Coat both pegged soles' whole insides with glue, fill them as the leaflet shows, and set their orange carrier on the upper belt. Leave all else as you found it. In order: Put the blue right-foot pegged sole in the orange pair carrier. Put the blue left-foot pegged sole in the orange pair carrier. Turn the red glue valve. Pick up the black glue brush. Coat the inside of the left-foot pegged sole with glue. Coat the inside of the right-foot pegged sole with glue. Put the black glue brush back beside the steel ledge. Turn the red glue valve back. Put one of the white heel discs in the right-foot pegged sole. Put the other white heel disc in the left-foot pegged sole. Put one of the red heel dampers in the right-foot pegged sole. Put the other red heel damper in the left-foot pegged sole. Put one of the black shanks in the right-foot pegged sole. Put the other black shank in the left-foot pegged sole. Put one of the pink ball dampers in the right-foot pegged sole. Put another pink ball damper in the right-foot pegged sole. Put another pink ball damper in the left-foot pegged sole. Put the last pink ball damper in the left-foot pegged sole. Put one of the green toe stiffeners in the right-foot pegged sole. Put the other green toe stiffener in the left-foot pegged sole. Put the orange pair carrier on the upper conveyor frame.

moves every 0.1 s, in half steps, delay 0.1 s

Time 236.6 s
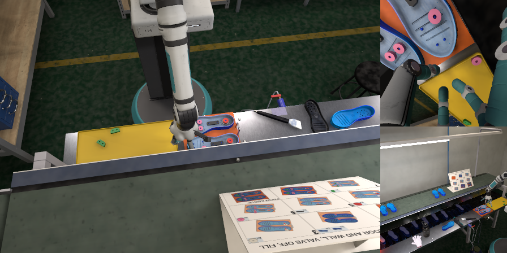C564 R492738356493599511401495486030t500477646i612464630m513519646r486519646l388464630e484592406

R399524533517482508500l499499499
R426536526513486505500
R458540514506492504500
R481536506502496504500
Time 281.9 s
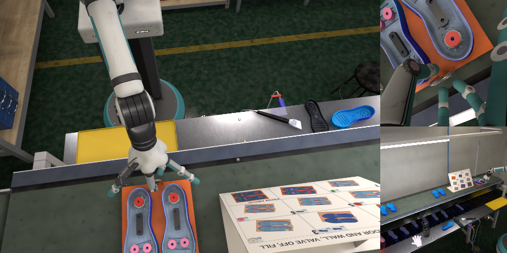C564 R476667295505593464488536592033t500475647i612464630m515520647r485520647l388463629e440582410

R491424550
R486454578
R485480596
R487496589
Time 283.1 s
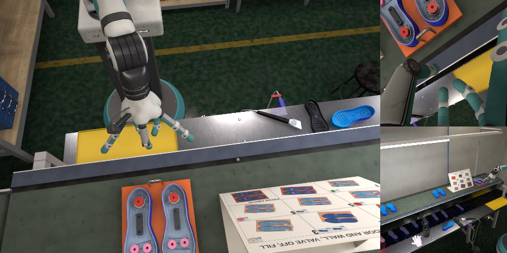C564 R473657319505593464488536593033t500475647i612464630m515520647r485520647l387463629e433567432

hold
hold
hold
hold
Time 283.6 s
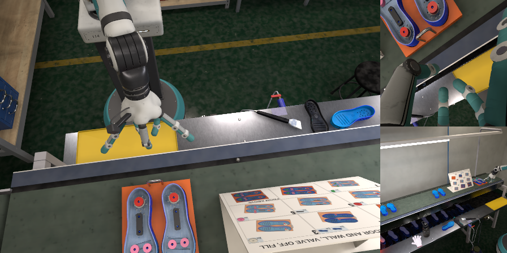C564 R473657319505593464488536593033t500475647i612464630m515520647r485520647l387463629e433567432

done
